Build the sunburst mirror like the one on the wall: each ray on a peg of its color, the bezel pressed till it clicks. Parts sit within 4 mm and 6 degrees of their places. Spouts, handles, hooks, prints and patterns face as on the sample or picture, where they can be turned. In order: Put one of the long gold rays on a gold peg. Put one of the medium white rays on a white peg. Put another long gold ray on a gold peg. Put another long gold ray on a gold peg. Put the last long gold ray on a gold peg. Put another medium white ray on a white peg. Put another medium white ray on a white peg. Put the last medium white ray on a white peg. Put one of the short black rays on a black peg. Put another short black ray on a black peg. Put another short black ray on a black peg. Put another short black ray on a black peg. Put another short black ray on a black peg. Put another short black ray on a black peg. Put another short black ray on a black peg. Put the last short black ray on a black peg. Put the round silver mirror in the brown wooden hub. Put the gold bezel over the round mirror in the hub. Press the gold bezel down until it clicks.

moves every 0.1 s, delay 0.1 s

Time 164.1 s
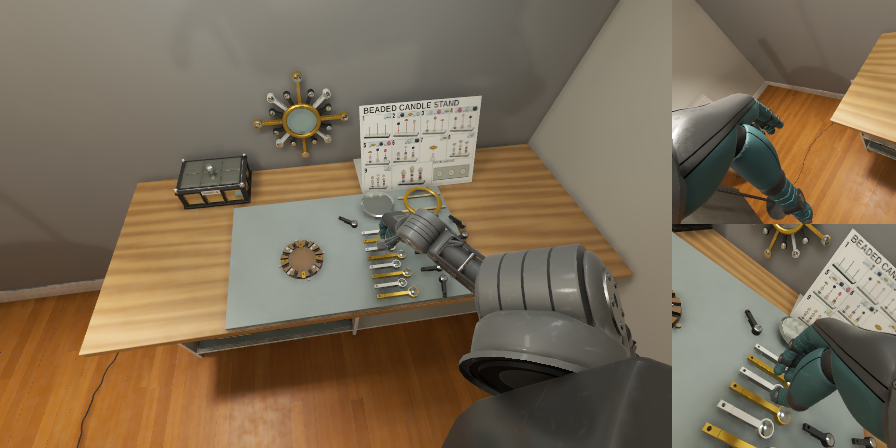C554 R537676362500600500485500599016t515531625i524562625m506562625r490540566e605631273 L398594240500600500593500463096t515512623i521394624m504394625r487393622e424583147 E432554

R500507500e507494507
R499507500e506494507
R500507500e505495506
R500507500e502498503
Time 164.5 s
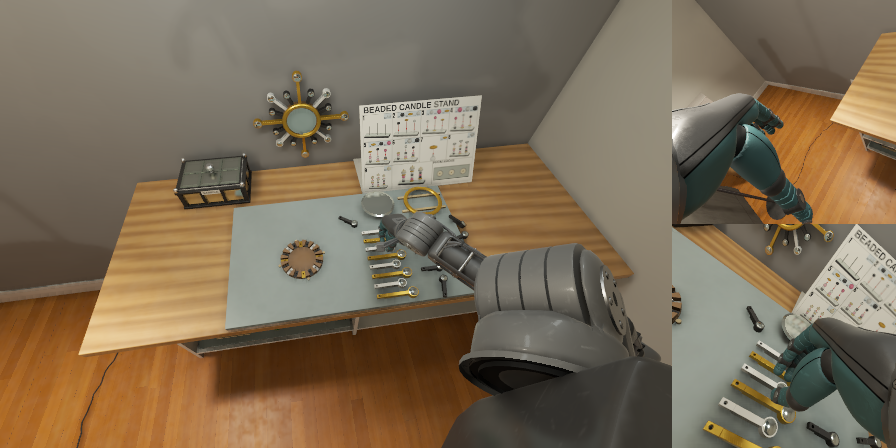C555 R541682364500600500486500599016t515531625i524562625m506562625r490540566e612632277 L401597242500600500593500462096t515512623i521394624m504394625r487393622e427586149 E432554

R500508500e499501500
R499508500e498502499
R499508500e498501499
R499508500e498502499
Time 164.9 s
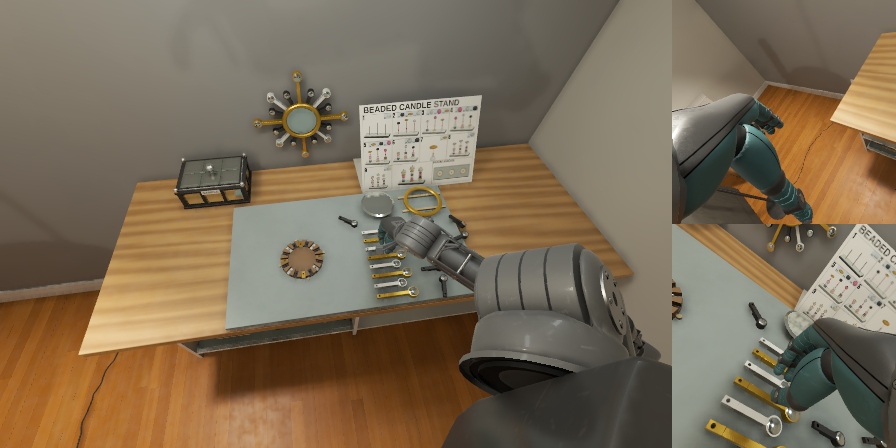C555 R541685364500600500486500599016t515531625i524562625m506562625r490540566e612632278 L401597242500600500593500462096t515512623i521394624m504394625r487393622e427586149 E432554

R499508499e498502499
R499508499e498502499
R500508500e498502499
R500508500e498502499
